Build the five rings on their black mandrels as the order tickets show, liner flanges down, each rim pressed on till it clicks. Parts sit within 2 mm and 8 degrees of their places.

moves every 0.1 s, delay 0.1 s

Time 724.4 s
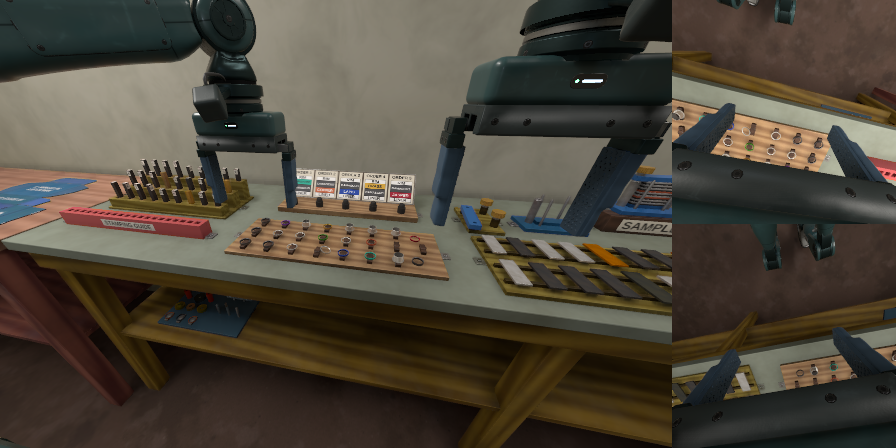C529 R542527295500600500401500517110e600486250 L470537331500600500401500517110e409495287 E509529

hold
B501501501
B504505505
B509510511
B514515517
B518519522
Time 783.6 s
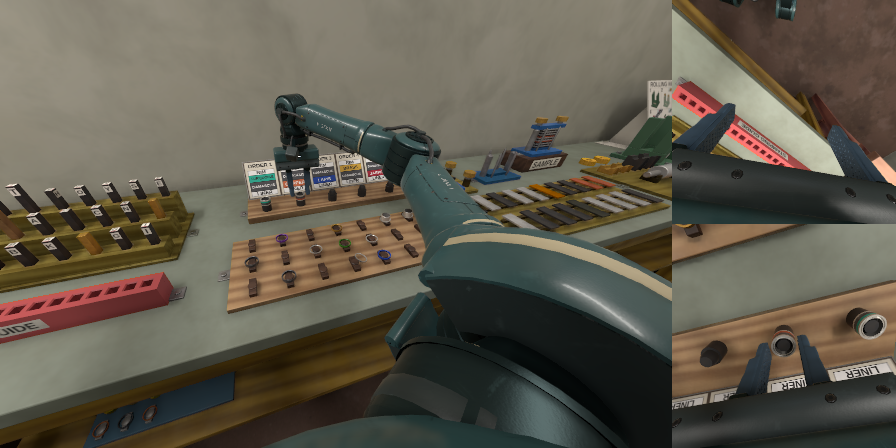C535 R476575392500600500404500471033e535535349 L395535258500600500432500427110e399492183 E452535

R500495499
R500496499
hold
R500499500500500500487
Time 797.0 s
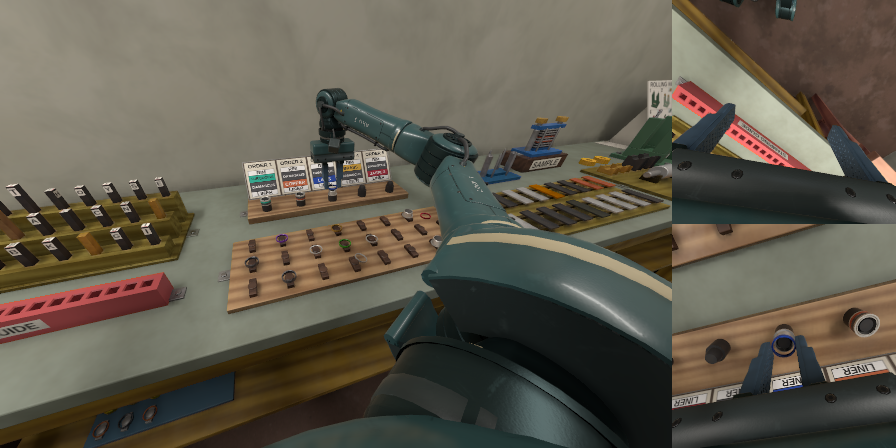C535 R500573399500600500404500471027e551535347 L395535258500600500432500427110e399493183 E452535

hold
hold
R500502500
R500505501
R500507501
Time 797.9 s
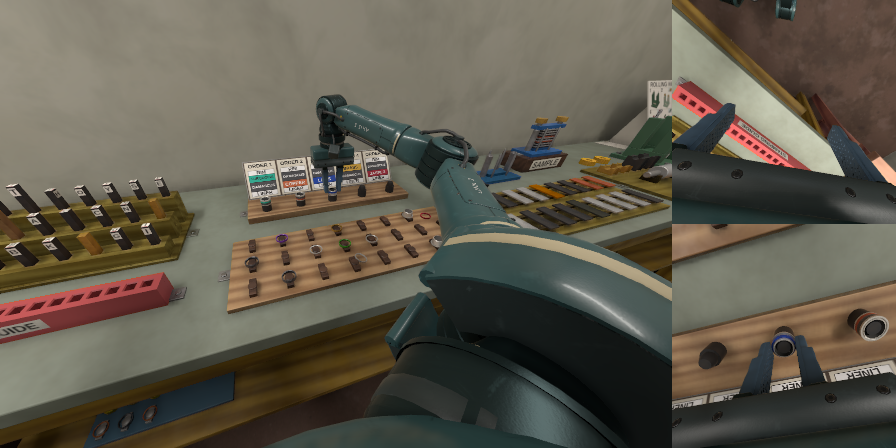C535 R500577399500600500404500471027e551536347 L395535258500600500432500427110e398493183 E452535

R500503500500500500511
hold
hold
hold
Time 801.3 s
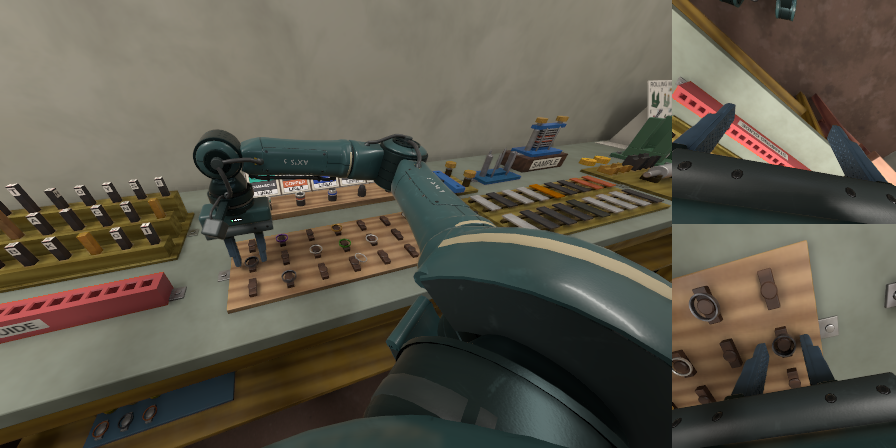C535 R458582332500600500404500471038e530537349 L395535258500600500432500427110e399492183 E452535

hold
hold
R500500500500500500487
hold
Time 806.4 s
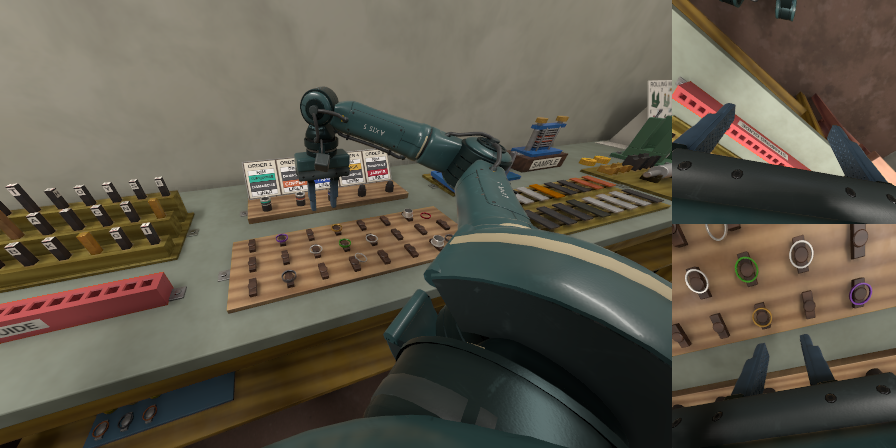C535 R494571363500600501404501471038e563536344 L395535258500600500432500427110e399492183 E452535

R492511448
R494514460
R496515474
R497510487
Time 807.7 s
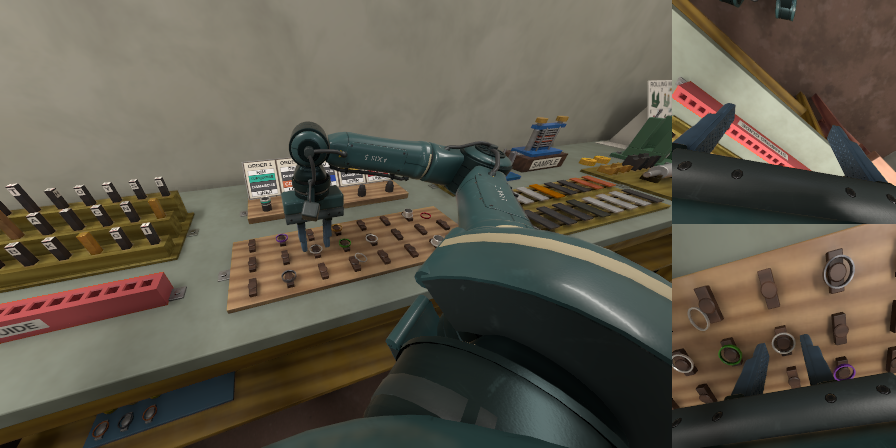C535 R491582341500600500404500471038e564539343 L395534258500600500432500427110e399492183 E452535

R500503500
R500502500
hold
hold
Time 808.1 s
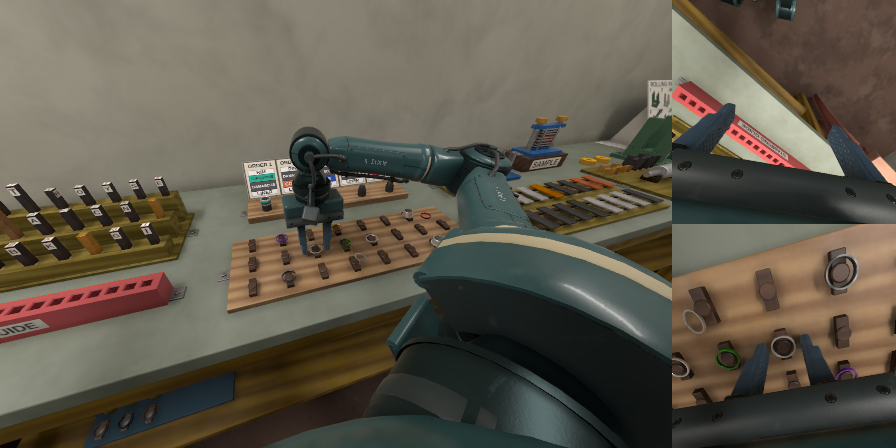C535 R491583341500600500404500471038e564539343 L395534258500600500432500427110e399492183 E452535

R500500500500500500487
hold
hold
hold
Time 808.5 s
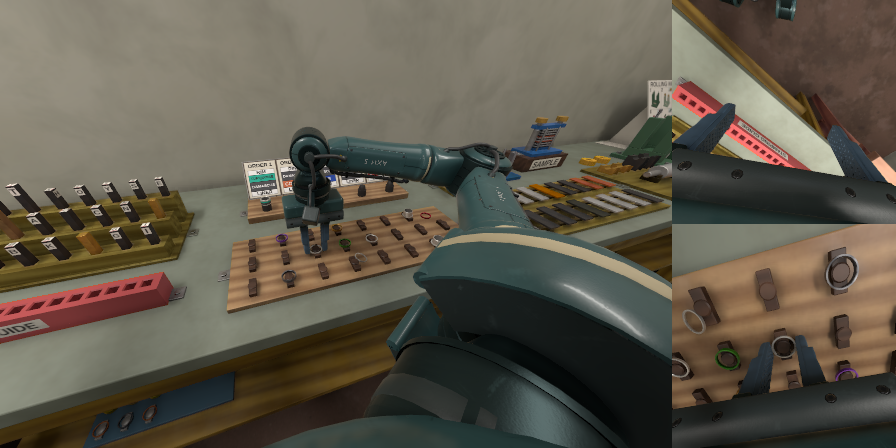C535 R491583341500600500404500471028e564539343 L395534258500600500432500427110e399492183 E452535

R500498501
R501491505
R502482510
R503478523
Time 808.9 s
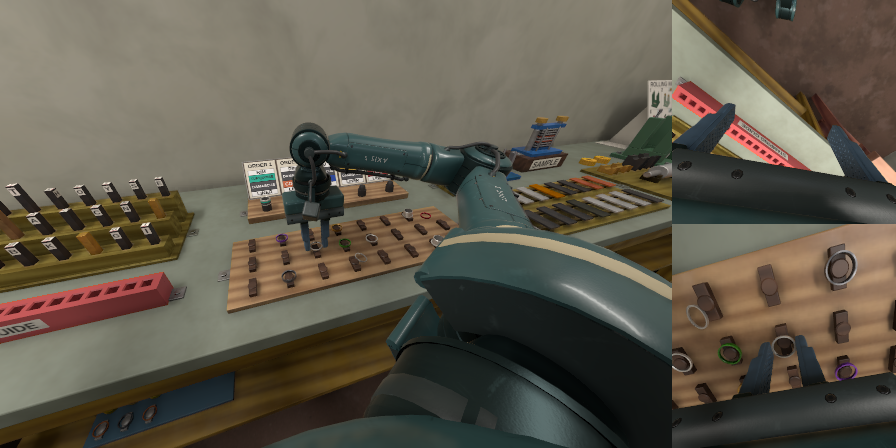C535 R491581343500600500404500471028e564539343 L395534258500600500432500427110e399492183 E452535

R505478537
R507482545e499494500
R507486548e496493501
R507491549
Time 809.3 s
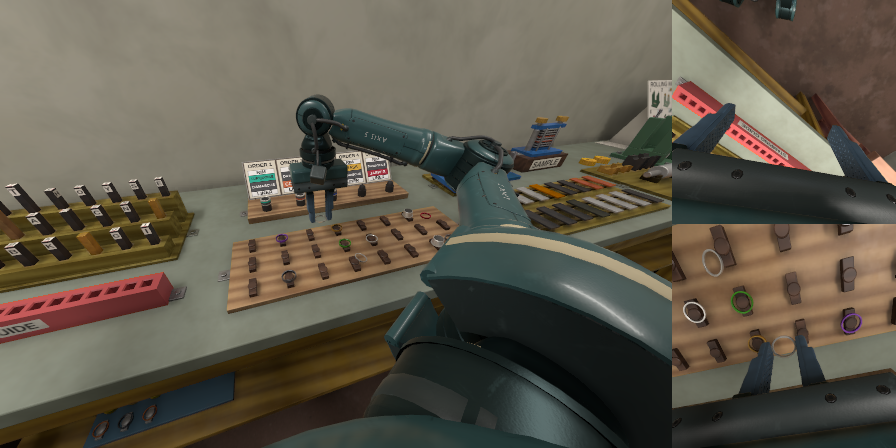C535 R493573356500600500404500471028e564537343 L395535258500600500432500427110e399492183 E452535

R507494550
R508497551
R507499550
R507502550
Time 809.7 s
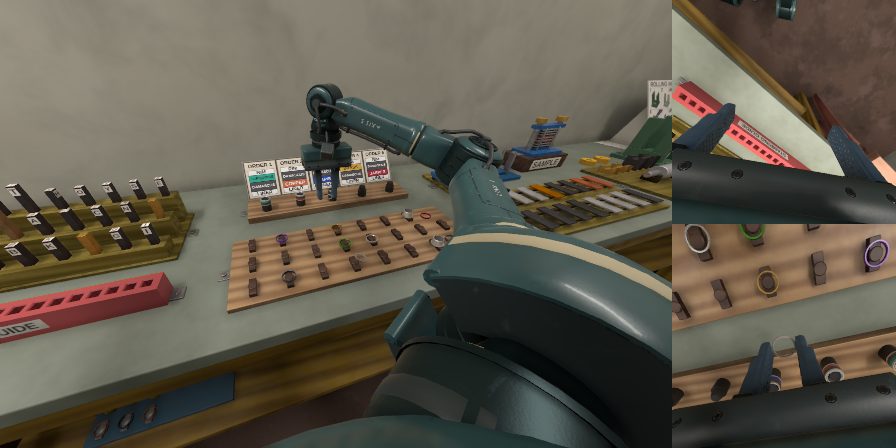C535 R497570380500600499404500471028e560536345 L395535258500600500432500427110e398492183 E452535

R507505548
R505509537
R503511524
R501508511
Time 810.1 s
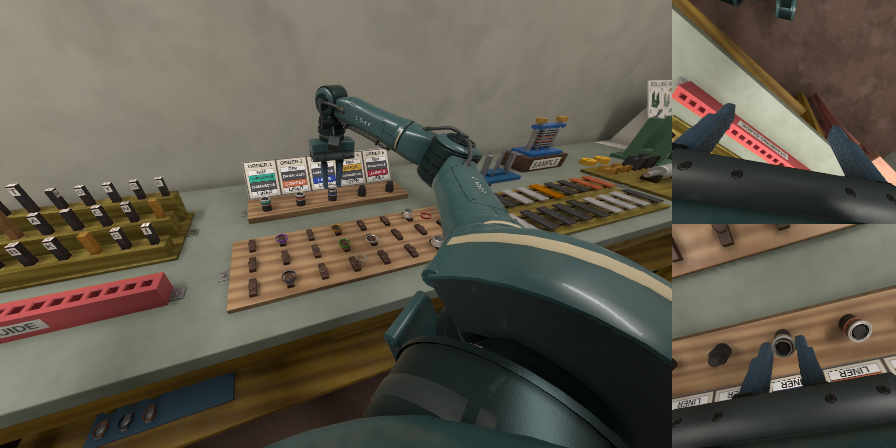C535 R499572398500600499404500471028e552535347 L395535258500600500432500427110e399492183 E452535

hold
hold
hold
R500502501
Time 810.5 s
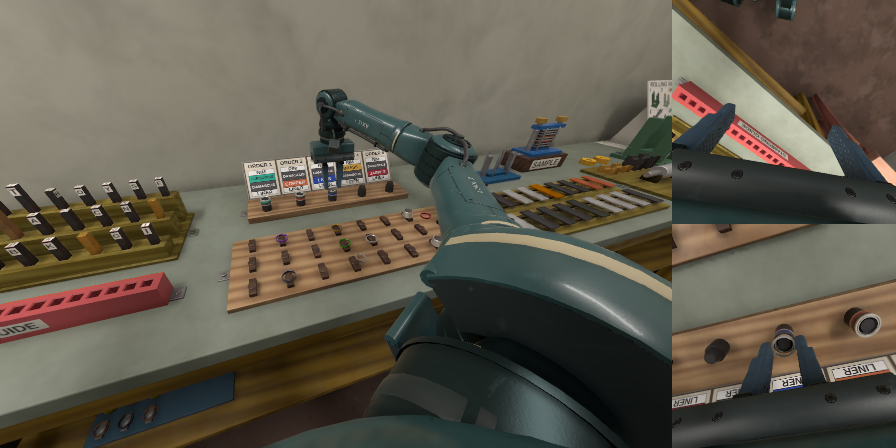C535 R500573399500600500404500471028e551535347 L395535258500600500432500427110e399492183 E452535

R499504501
R499505500
R499504500500500500505
hold
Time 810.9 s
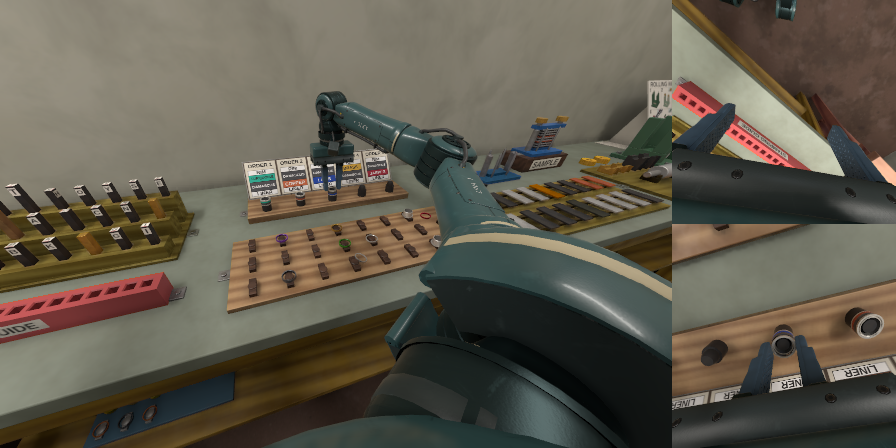C535 R499575399500600500404500471028e551536347 L395535258500600500432500427110e399492183 E452535

hold
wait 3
R501498500
R501496499
R501496500
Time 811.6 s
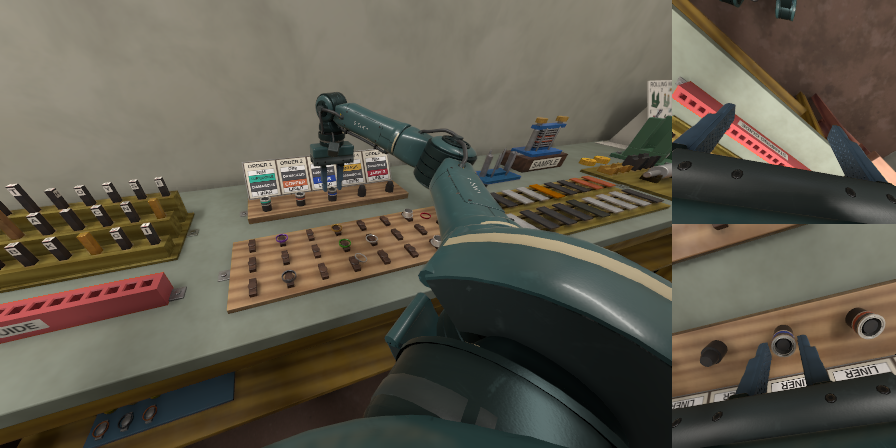C535 R499575399500600500404500471033e551536347 L395535258500600500432500427110e399492183 E452535

R500498500
hold
R500500500500500500487
R500500500
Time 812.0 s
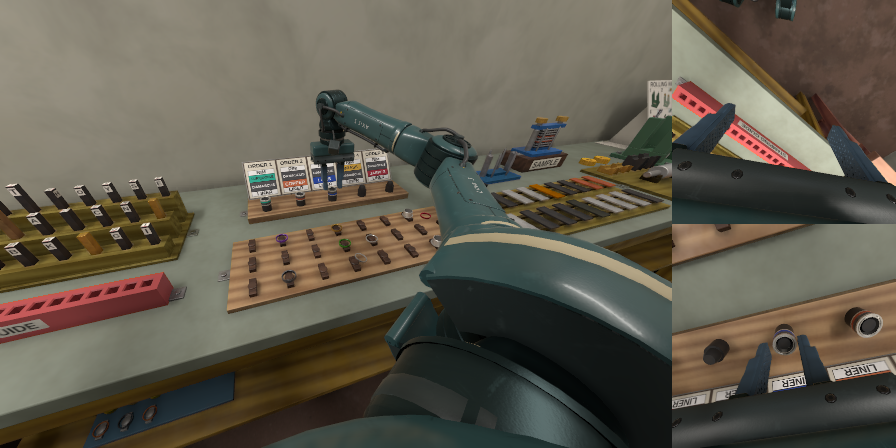C535 R500574399500600500404500471033e551536347 L395535258500600500432500427110e399492183 E452535

hold
hold
hold
R500503500
R500507500
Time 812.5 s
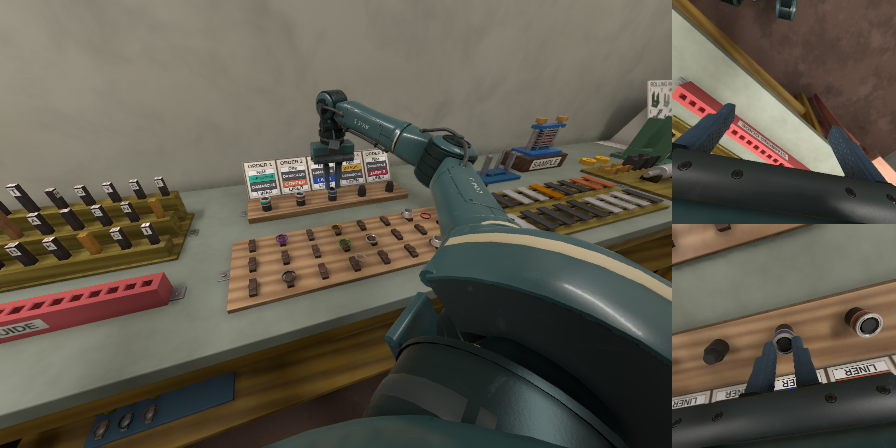C535 R500574399500600500404500471020e551536347 L395535258500600500432500427110e399492183 E452535

R500512500
R500517500
R500522501
R500526501
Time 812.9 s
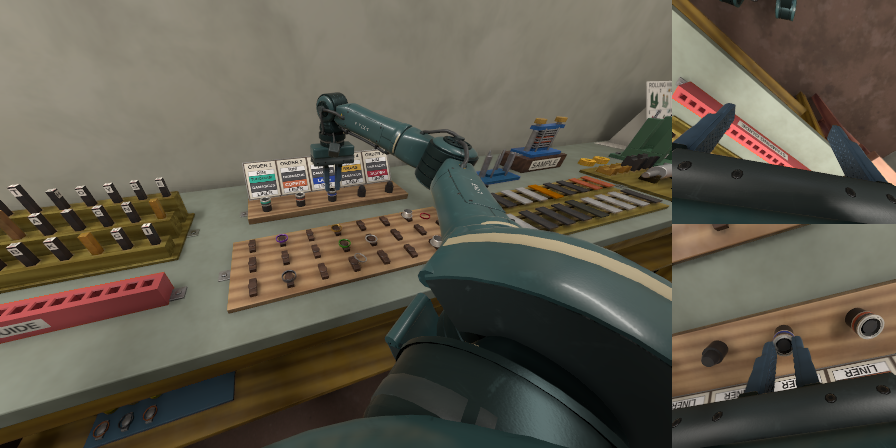C535 R499575400500600501404500471020e551537348 L395535258500600500432500427110e398493184 E452535

R500526501498500499500
hold
hold
hold
R500519501
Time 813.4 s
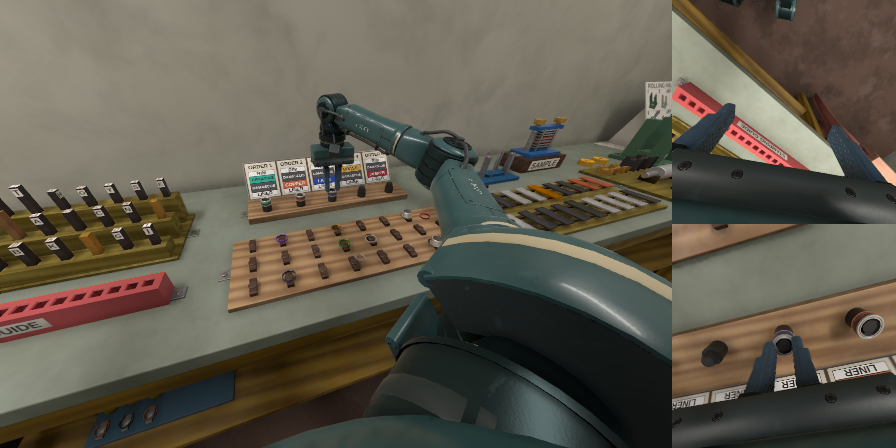C535 R499575400499600502404500471020e551537348 L395535258500600500432500427110e398493184 E452535

R500511501
R500503501
R501496499
R508491493
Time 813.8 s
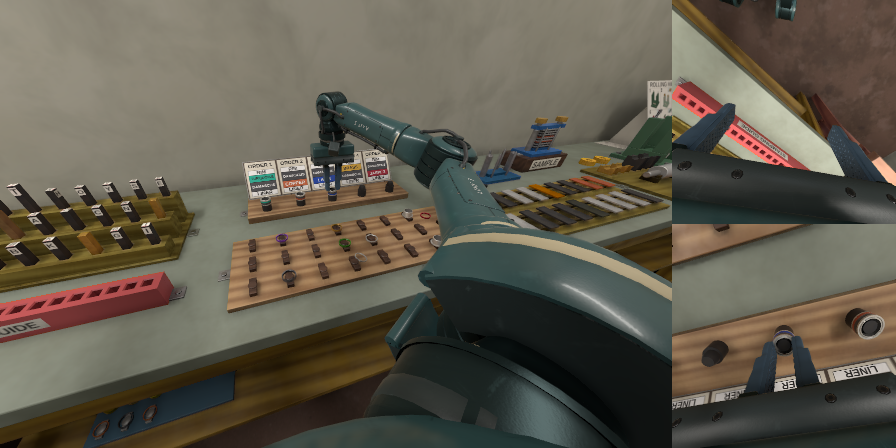C535 R500575400500600500404500471020e551536348 L395535258500600500432500427110e398493184 E452535

R517488486500501501514
R529491476500502500500
R537494469500502500500
R541497464500502500500
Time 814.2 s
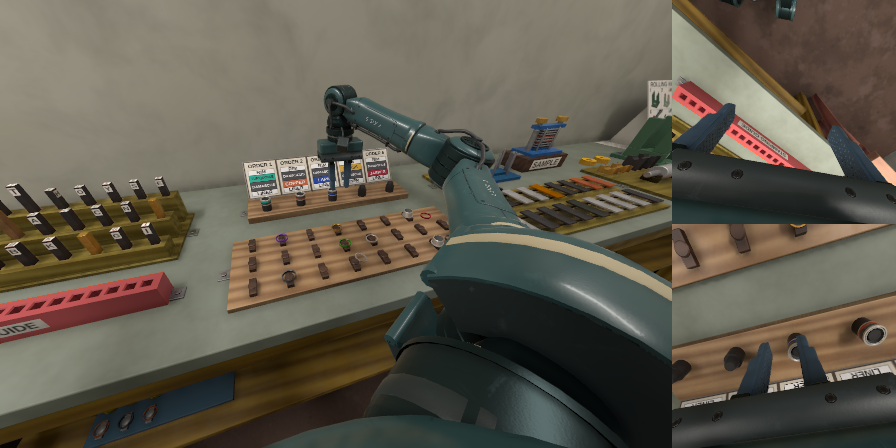C535 R506571393500600500404500472034e560536345 L395534258500600500432500427110e399492183 E452535

R542498464
R543500463499501500500
R542501464499502500500
R542502463
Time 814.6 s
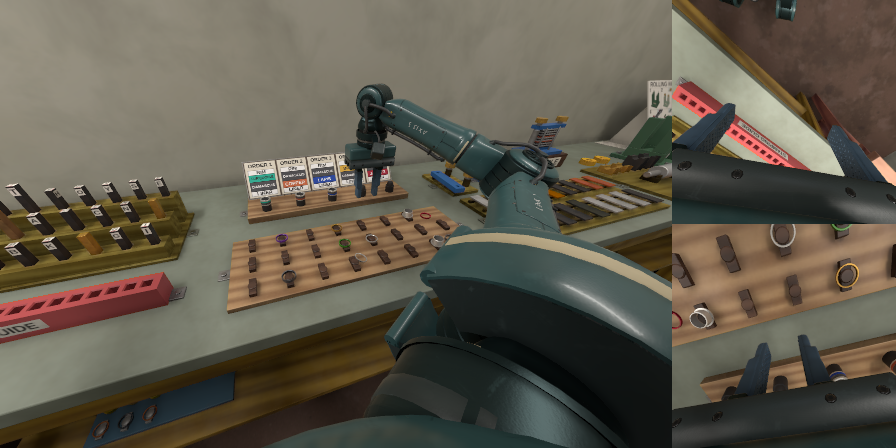C535 R522570380500600501403500474034e580539335 L395534258500600500432500427110e398492183 E452535

R542503464499501500500e537511465 Le500500499
R542505464499501500500e535511461
R541507464499502500500e534504456
R541509464e534495449
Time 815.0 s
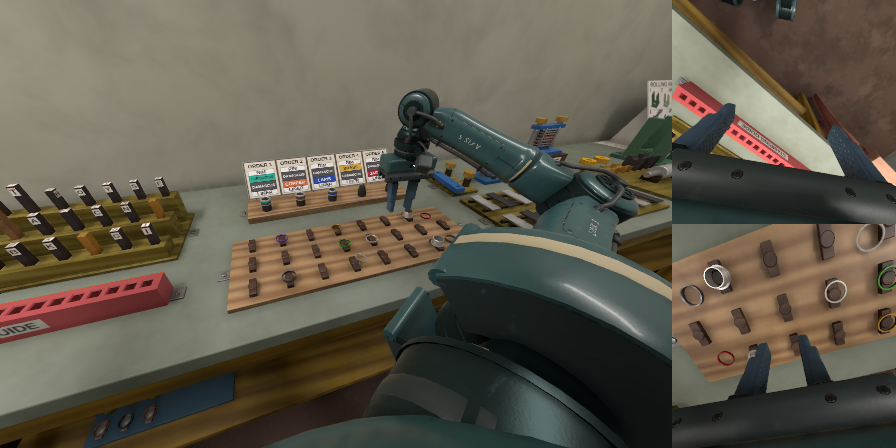C535 R542571362499600501403500477034e597544319 L395535258500600500432500427110e399492183 E452535

R539510466500501499500e529487445 Le500501499
R530512474500502499500e521483452
R519512484e512486467
R509508492e505494484
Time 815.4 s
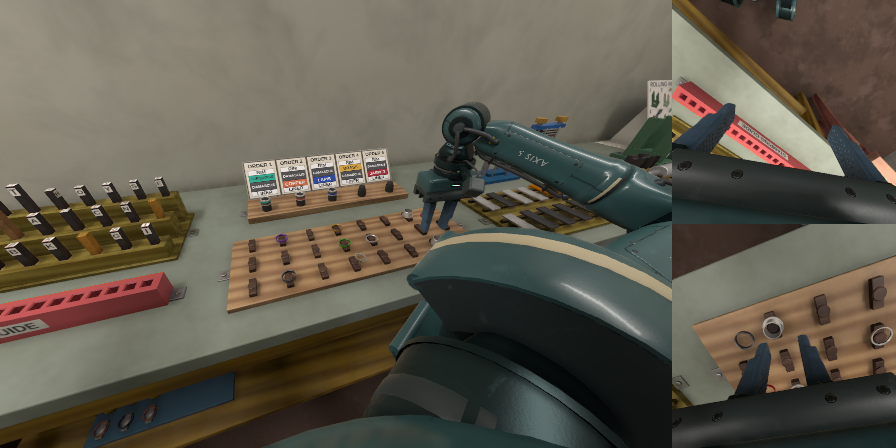C535 R557575348500600501402500479034e609539297 L395534258500600500432500427110e398493183 E452535

R503503498e501498496
hold
hold
R500505501
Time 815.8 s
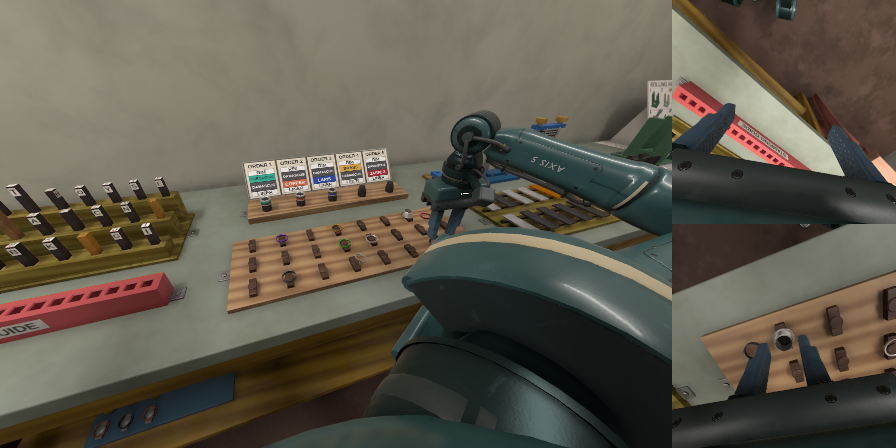C535 R560577346500600500402500480034e610538293 L395535258500600500432500427110e398492183 E452535

R501509501
R501510501
R500507500
R500505500
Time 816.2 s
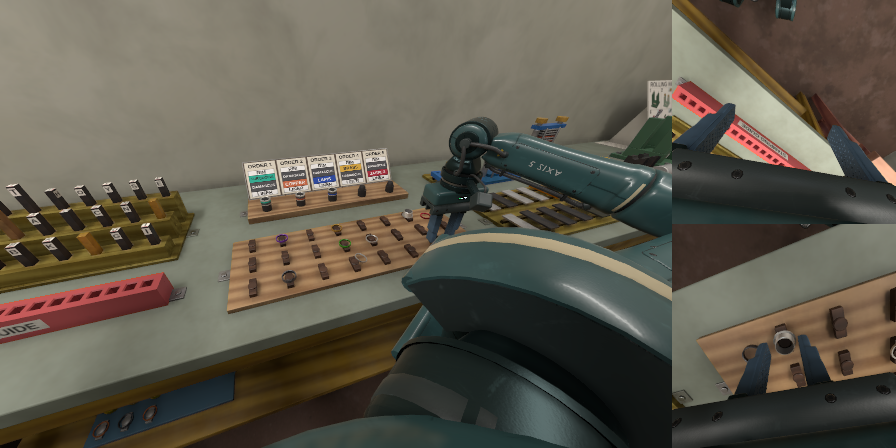C535 R560580347500600500402500480034e610538292 L395535258500600500432500427110e398493183 E452535

R500503500
hold
hold
R500500500500500500487
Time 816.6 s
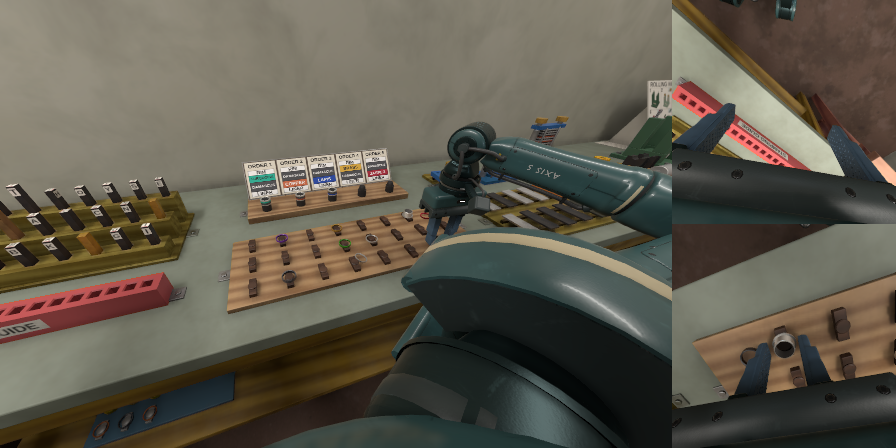C535 R560582347500600500402500480034e610538292 L395535258500600500432500427110e398493183 E452535

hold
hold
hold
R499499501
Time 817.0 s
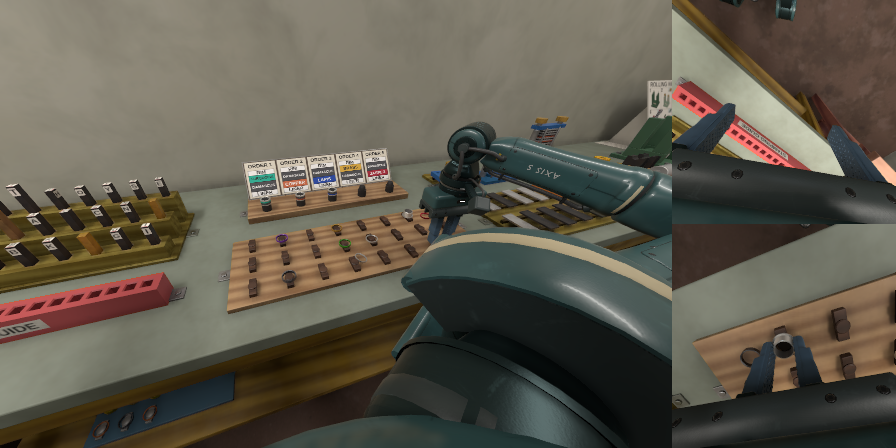C535 R560582347500600500402500480023e610538292 L395535258500600500432500427110e398493183 E452535

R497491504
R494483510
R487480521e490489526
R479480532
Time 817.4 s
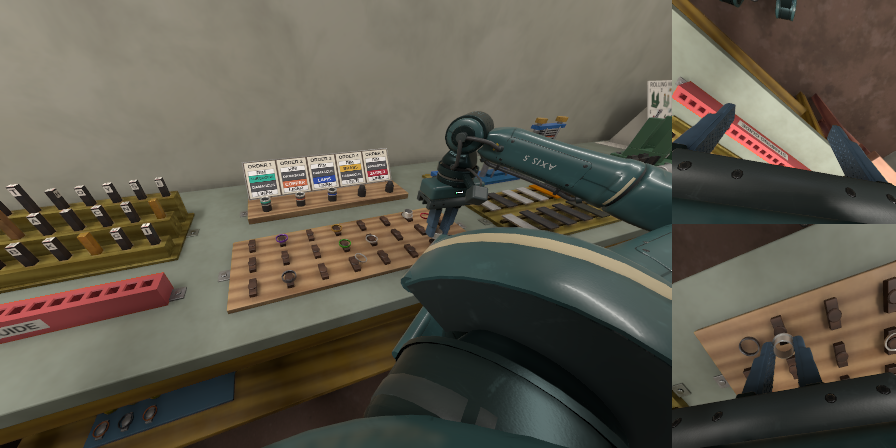C535 R558577350500600500402500480023e609537295 L395535258500600500432500427110e398493183 E452535

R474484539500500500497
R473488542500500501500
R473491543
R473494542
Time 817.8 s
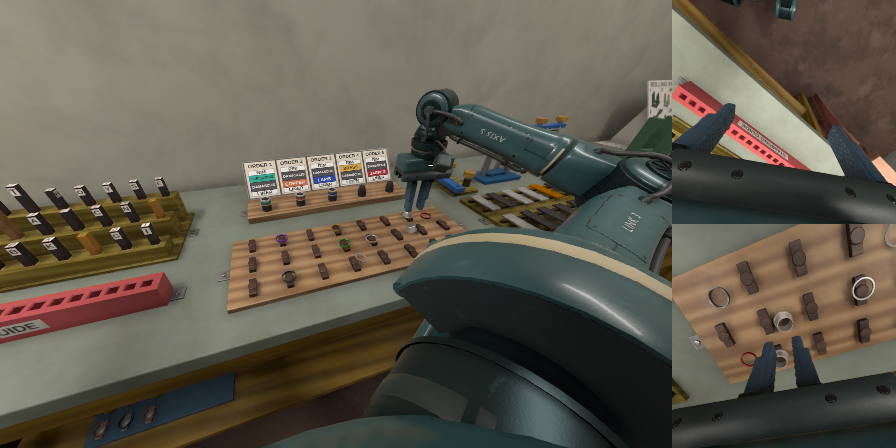C535 R549571364500600500402500480020e601535314 L395535258500600500432500427110e398492183 E452535

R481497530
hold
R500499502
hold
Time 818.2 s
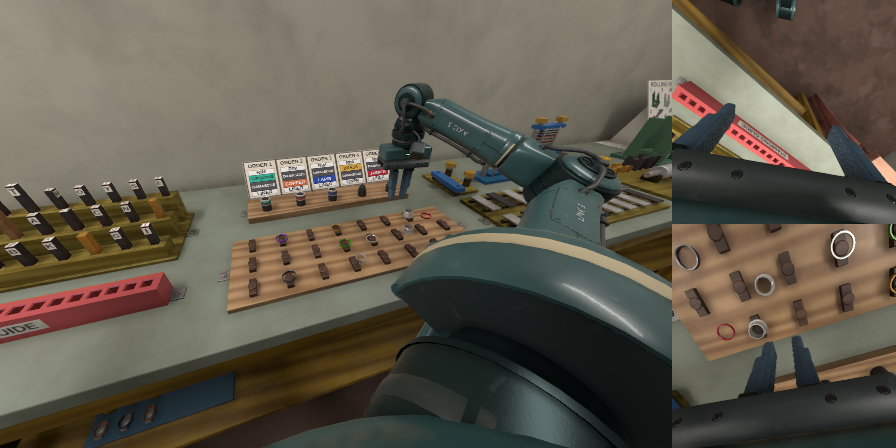C535 R541569377500600500402500480020e591538326 L395535258500600500432500427110e399492183 E452535

R500500500
R501500499
R504496491
R507494482500500500513
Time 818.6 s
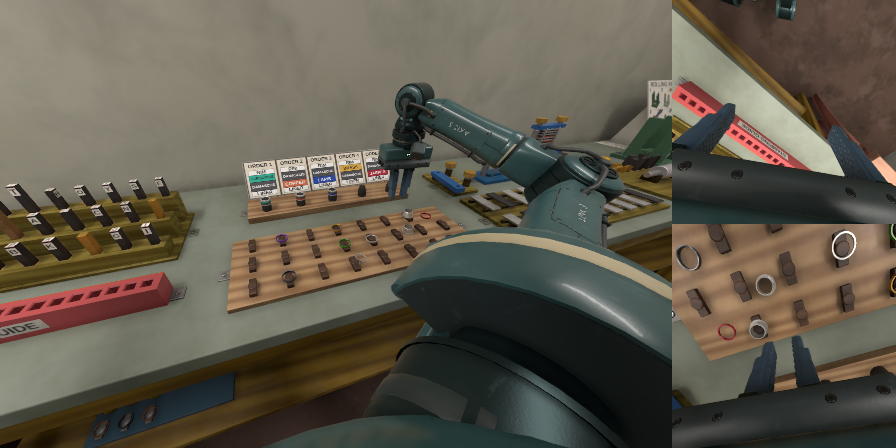C535 R542569376500600500402500480020e591538326 L395535258500600500432500427110e399493183 E452535

R511505471
R514518464
R511524471
R505522485
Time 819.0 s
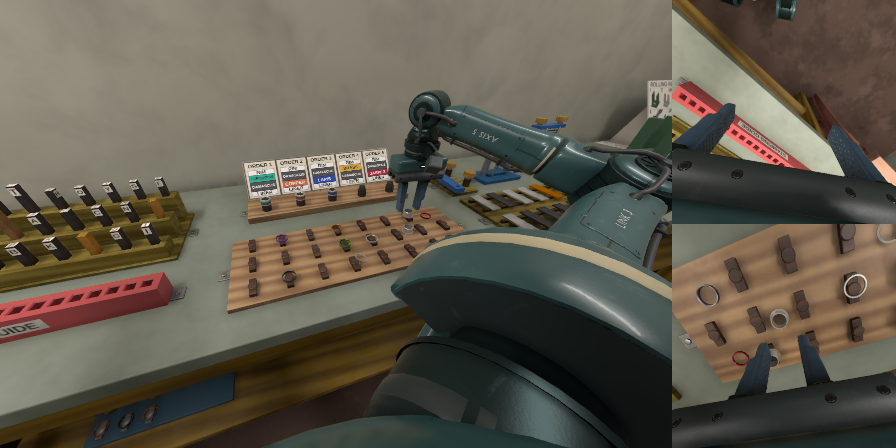C535 R546573364500600501402500480033e599535316 L395535258500600500432500427110e398493183 E452535

R501513495
R501504499
hold
R500500500
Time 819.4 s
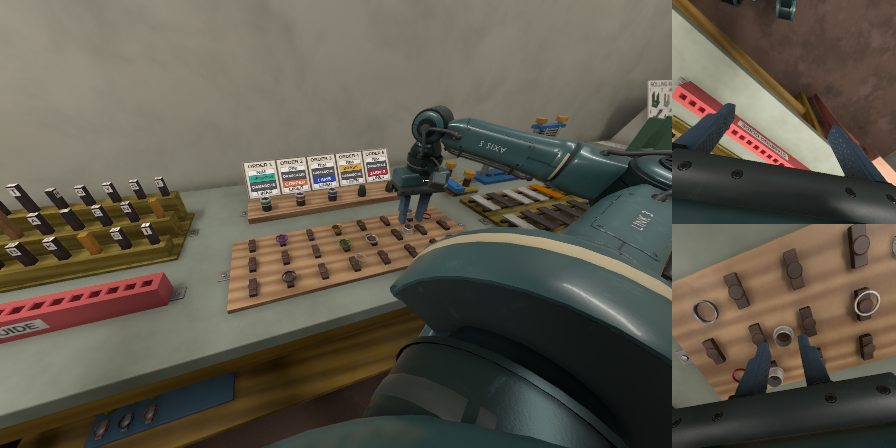C535 R547577361500600500402500480033e602534311 L395535258500600500432500427110e398493183 E452535

hold
hold
hold
R499500500
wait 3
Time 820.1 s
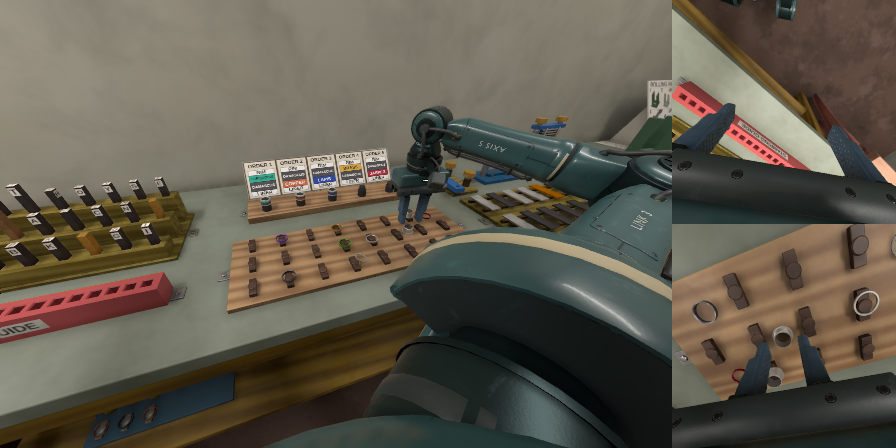C535 R547577361500600500402500480033e602534311 L395535258500600500432500427110e398492183 E452535

R500500500500508500500
R500500500500515500500
R500500500500518500500
R500500500500519500500e500504501
